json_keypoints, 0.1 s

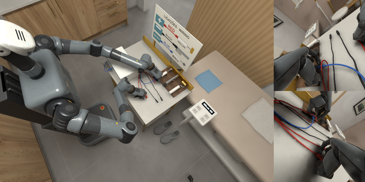R 502 -149 800, -4 -18 -98, 90 -44 5, 9, tips 17 28 107, 26 64 108, 6 44 75, -13 40 67. L 687 -85 830, 14 2 -99, -46 89 -4, 0, tips 15 -35 107, 25 -54 110, 6 -45 63, -14 -43 56. Base. Camera 293 -487 1827, 19 35 -92, 88 -47 0
{"right": {"points": [506.5, -127.3, 917.6, 488.7, -142.6, 799.1, 514.9, -155.4, 800.4], "thumb": [16.6, 28.2, 106.8], "index": [25.5, 64.1, 108.2], "middle": [5.6, 43.6, 75.0], "ring": [-13.1, 40.4, 66.8]}, "left": {"points": [670.5, -87.8, 949.1, 682.1, -76.1, 829.8, 691.4, -93.8, 830.6], "thumb": [14.8, -35.4, 107.0], "index": [24.5, -54.0, 109.7], "middle": [5.6, -45.2, 63.5], "ring": [-13.6, -42.7, 56.0]}, "base": [0.0, 0.0, 0.000]}

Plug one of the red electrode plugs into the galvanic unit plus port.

{"right": {"points": [507.3, -127.2, 913.1, 491.2, -144.0, 794.8, 512.5, -154.3, 795.7], "thumb": [17.6, 32.2, 107.8], "index": [25.5, 60.1, 109.1], "middle": [5.6, 43.5, 74.7], "ring": [-13.1, 40.4, 67.1]}, "left": {"points": [673.4, -88.0, 948.6, 685.0, -76.4, 829.3, 694.3, -94.1, 830.2], "thumb": [19.9, -54.1, 97.1], "index": [22.6, -36.4, 96.8], "middle": [5.6, -45.2, 63.6], "ring": [-13.6, -42.6, 56.0]}, "base": [0.1, 0.0, 0.000]}
